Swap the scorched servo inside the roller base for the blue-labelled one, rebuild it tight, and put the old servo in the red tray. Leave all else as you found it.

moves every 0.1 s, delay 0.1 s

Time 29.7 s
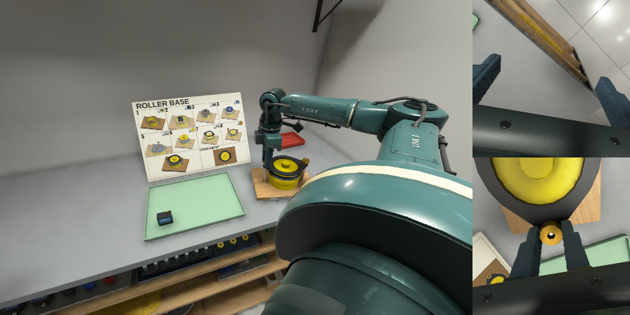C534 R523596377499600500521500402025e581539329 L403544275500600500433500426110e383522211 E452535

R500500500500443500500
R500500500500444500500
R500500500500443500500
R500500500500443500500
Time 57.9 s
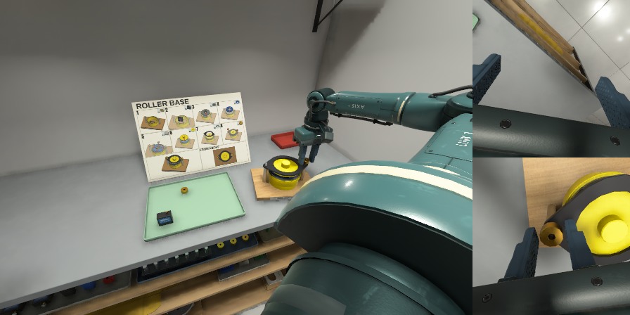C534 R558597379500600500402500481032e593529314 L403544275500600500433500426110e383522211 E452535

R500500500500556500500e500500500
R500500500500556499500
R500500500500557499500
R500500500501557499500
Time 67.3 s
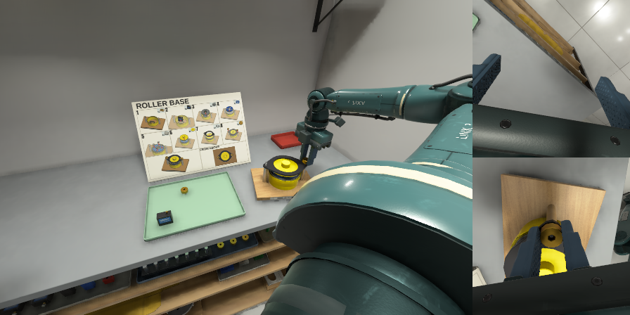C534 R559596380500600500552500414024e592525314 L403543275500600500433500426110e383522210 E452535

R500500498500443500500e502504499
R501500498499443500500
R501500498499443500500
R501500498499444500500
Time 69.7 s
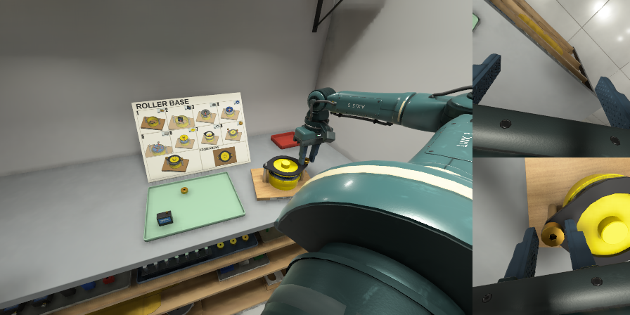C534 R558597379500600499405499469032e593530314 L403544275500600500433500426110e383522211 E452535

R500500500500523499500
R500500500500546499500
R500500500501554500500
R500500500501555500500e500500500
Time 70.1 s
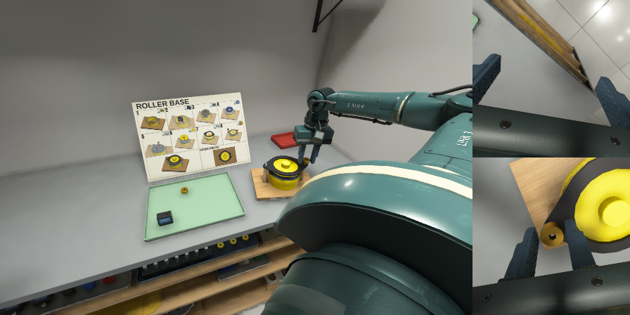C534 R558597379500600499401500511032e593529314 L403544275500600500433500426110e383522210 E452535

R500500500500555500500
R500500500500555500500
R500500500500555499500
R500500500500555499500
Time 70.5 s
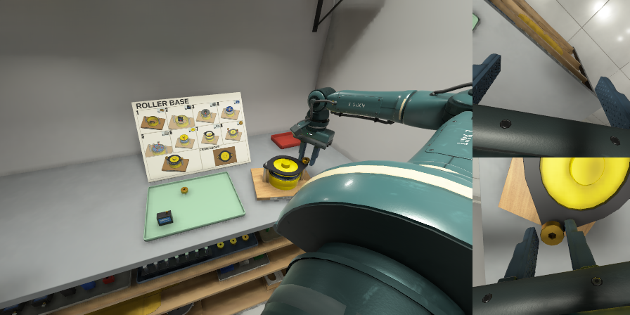C534 R559596379500600500440500580032e593528314 L403543275500600500433500426110e383522211 E452535

R500500500500555500500e501501499
R500500500501555500500
R500500500501555500500
R500500500500555499500
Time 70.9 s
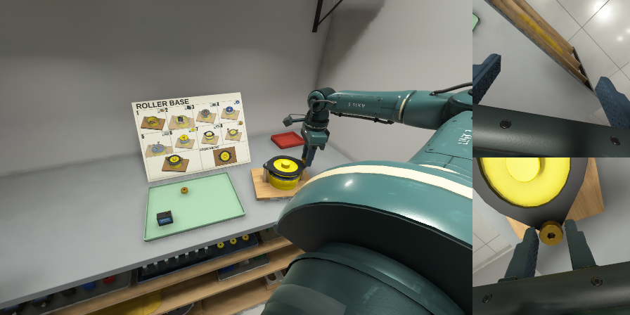C534 R558597379500600500518500598032e593528314 L403544275500600500433500426110e383522211 E452535

R500499500500554500500
R500500500500555500500
R500500500500555500500e500501500
R500500500500555499500
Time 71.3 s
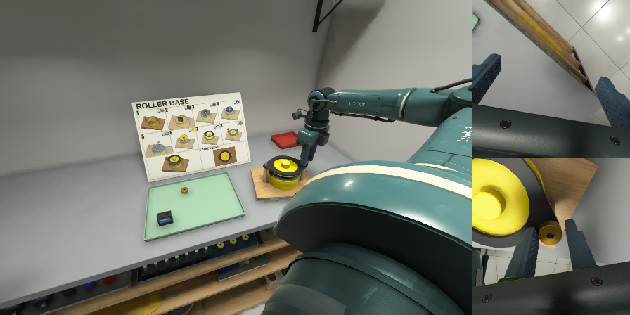C534 R558596379500600500588501547032e593527314 L403544275500600500433500426110e383522211 E452535

R500500500500555499500
R500500500500555499500
R500500500500555500500
R500500500501555500500e501500499
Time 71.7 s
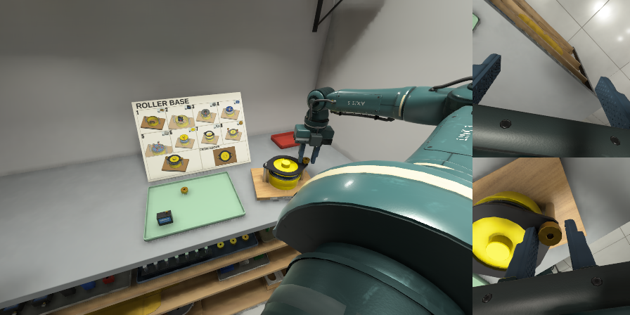C534 R558596379500600499597500477032e592526314 L403543275500600500433500426110e383522211 E452535

R500500500500555499500
R499500500500555500500
R500500500500555500500
R500499499500555499500
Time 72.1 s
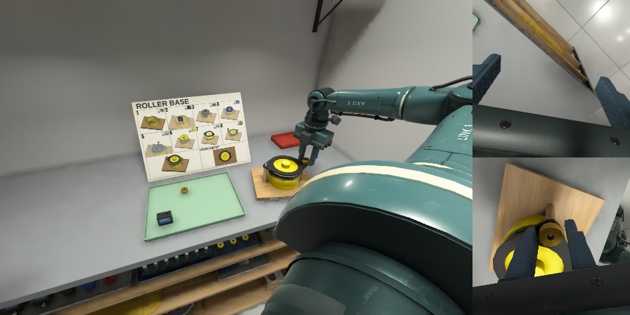C534 R558596379500600500550500414032e592526314 L403544275500600500433500426110e383522210 E452535

R500500499500555499500
R500500500500551500468e500500500
R500500501500532500500
R500500500500513500500
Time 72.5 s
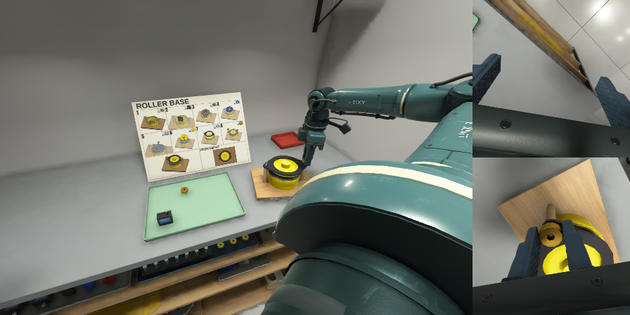C534 R558596379500600500475500403025e592524314 L403544275500600500433500426110e383522210 E452535

hold
hold
R500501499500478500500
R500500499500456500500
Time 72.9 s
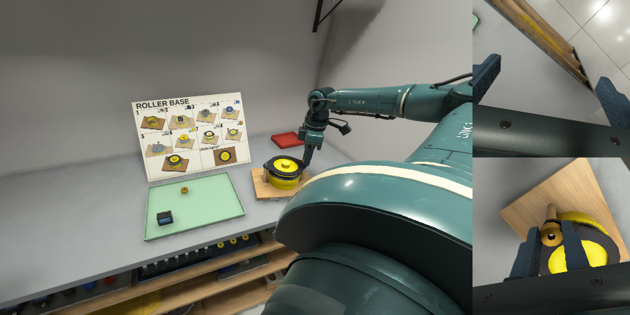C534 R558596379500600500484500401024e592524314 L403544275500600500433500426110e383522210 E452535

R500500499500447500500
R500500499500447500500
R500500499499446500500
R500500499499446500500e501504500
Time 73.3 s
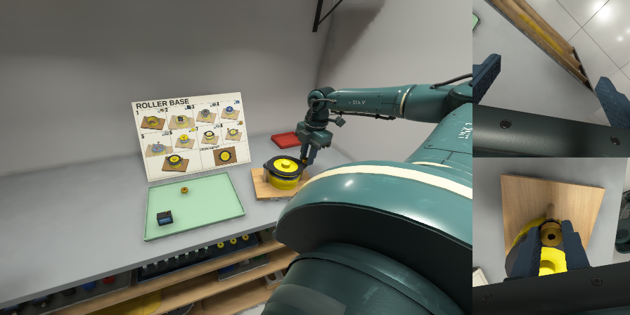C534 R558596379500600500549500413024e592524314 L403544275500600500433500426110e383522210 E452535

R500500499499446501500
R500500498499447500500
R500500498500447500500
R500500498499446501500e502505499
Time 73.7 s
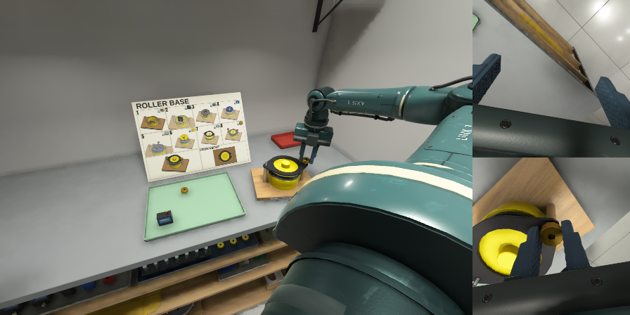C534 R558596380500600500598500482024e592526314 L403544275500600500433500426110e383522210 E452535

R500500498499446500500
R500500498499447500500
R501500498499447501500
R501500498499447500500
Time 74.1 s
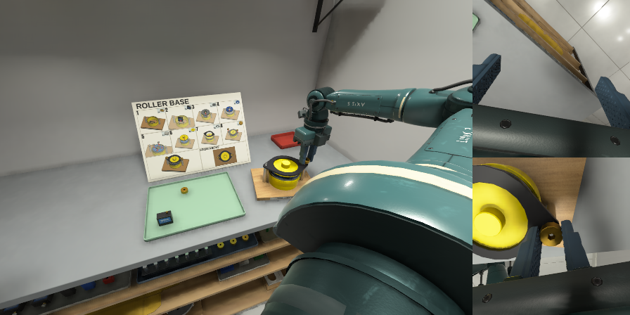C534 R558596380500600500587500549024e593527314 L403544275500600500433500426110e383522210 E452535

R501500498499446500500
R501500499499446500500
R501500499499447500500e501505500
R501500499499447500500
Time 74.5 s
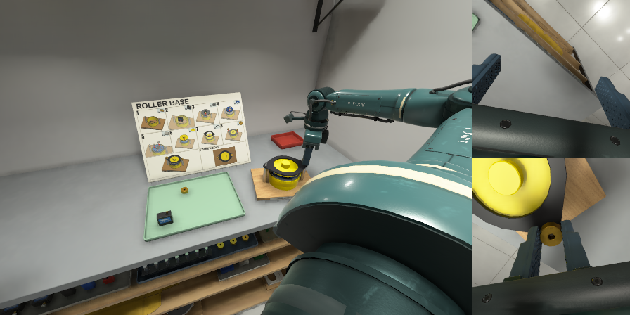C534 R558596380500600500518500598024e593528314 L403544275500600500433500426110e383522210 E452535

R501499499499447500500
R501499499499447500500
R501498499499447500500
R501498499499447500500
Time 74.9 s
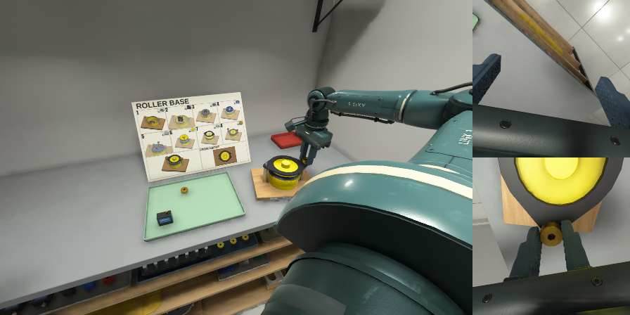C534 R558596379500600500443499582024e593528314 L403544275500600500433500426110e383522210 E452535

R501498499499447500500e501505500
R501497500499447500500
R501497500500447500500
R500499500500451500500
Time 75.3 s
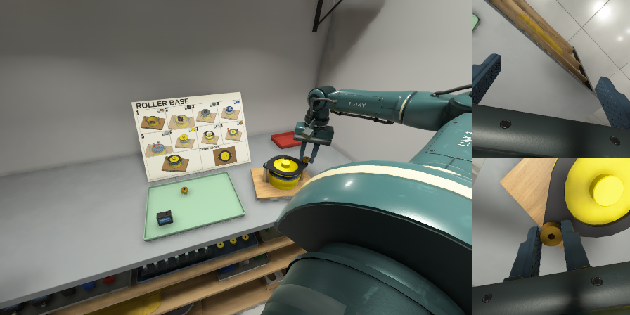C534 R558595379500600500402500518024e593529314 L403543275500600500433500426110e383522211 E452535

R500500500500469500500
R500500500500489500500
R500500500500498500500
hold
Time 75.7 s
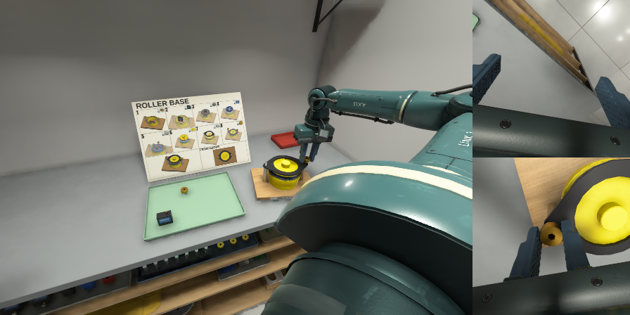C534 R558595379500600500400500490024e593529314 L403543275500600500433500426110e383522211 E452535

R500499500
R500492500
R500485501
R499484509500502500500
R499490520500505500500
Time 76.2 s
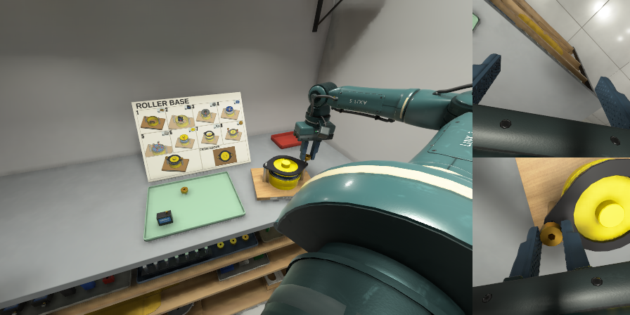C534 R558592379500600500400500490024e594529313 L403543275500600500433500426110e383522211 E452535

R499505532500510500500
R499518541500515500500
R498528544501517499500
R499534543501518499500
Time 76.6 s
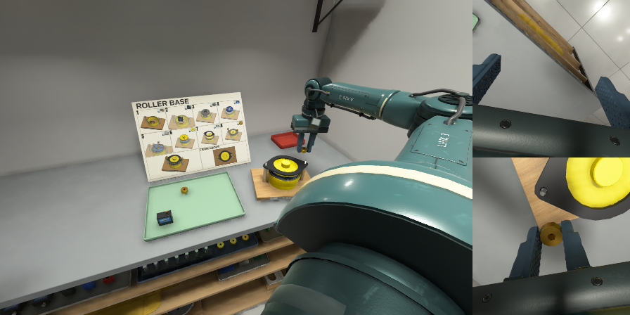C534 R558594394499600499400499507024e584538326 L403543275500600500433500426110e383522211 E452535

R499538539502519499500
R499541533502518499500
R500541525501514499500
R500537517501510500500
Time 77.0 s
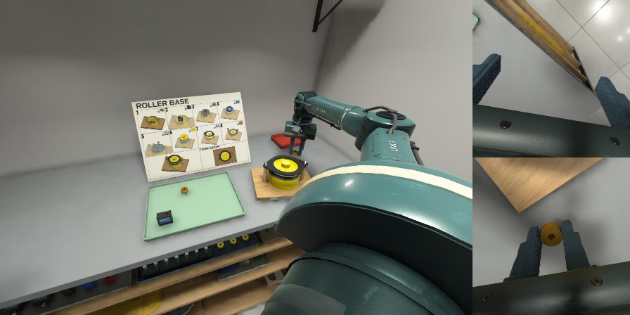C534 R558609408500600500405500530024e572547335 L403543275500600500433500426110e383522210 E452535

R500526509
R501516504501502499500
R501507502
hold
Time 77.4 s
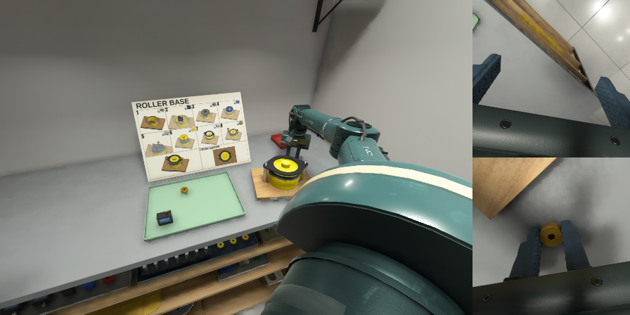C534 R558620413500600500408500539024e563554338 L403543275500600500433500426110e383522211 E452535

hold
R500502500500500500514
R500502500500500500510
hold
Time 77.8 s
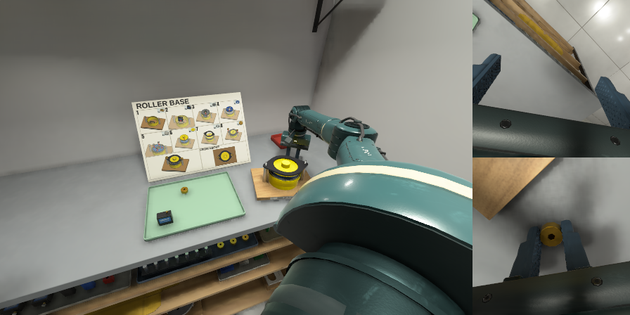C534 R558621413500600500408500540026e563554339 L403543275500600500433500426110e383522211 E452535

hold
hold
hold
R500487500500500500512
R499472499
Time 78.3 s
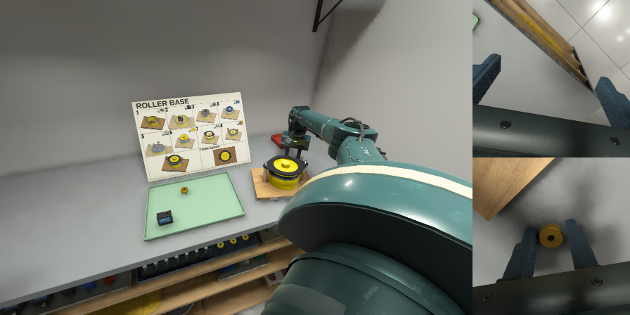C534 R558621413500600500408500540035e564553338 L403543275500600500433500426110e383522211 E452535

R497459494
R494453488
R490454479500501501500
R485459469500502501500
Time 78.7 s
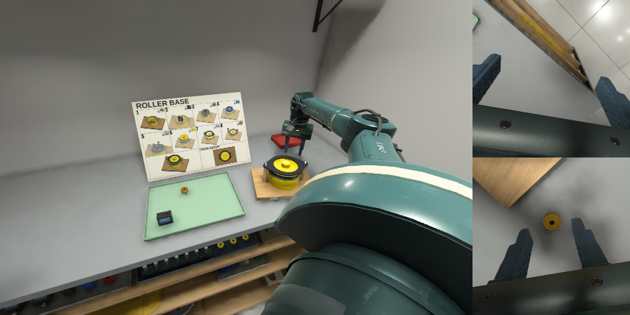C534 R556603409500600501408500540046e573545334 L403543275500600500433500426110e383522211 E452535

R481468460500502500500
R478478455499503500500
R477488453
R478495454499502501500e519487482
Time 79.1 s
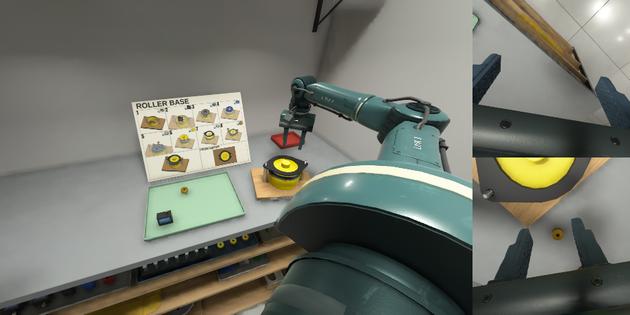C534 R547590392501600501410500543046e585536325 L403543275500600500433500426110e383522211 E452535

R483502464
R488506476499501501500
R494506488
hold
